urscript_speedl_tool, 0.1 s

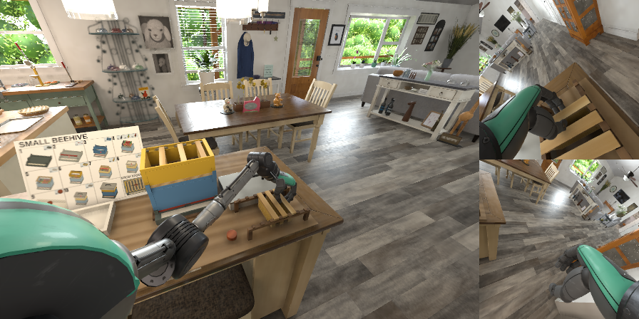R 535 152 10, 0 100 0, 52 0 85, 34, tips 15 22 124, 21 72 125, 4 72 125, -13 72 122, -27 74 109. L 165 514 531, 0 100 1, -93 0 -36, 16, tips 15 -31 124, 24 -63 126, 7 -63 125, -10 -40 58, -21 -39 53. Base. Head 31 32. Camera 1502, 0 53 85, 100 0 0

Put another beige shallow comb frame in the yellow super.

speedl(in_tool([0.000, 0.000, 0.000, 0.00, 0.00, 0.00]), a=5) # right
rq_move(164) # right
set_thumb([0.000, 0.000, 0.000]) # right
set_index([0.000, 0.000, 0.000]) # right
set_middle([0.000, 0.000, 0.000]) # right
set_ring([0.000, 0.000, 0.000]) # right
set_little([0.000, 0.000, 0.000]) # right
speedl(in_tool([0.000, -0.001, -0.092, 0.00, 0.00, 0.00]), a=5) # left
rq_move(252) # left
set_thumb([0.000, 0.000, 0.000]) # left
set_index([0.000, 0.000, 0.000]) # left
set_middle([0.000, 0.000, 0.000]) # left
set_ring([0.000, 0.000, 0.000]) # left
set_little([-0.005, -0.011, -0.007]) # left
set_base([0.000, 0.000, 0.00])
set_head([0.00, 0.00])
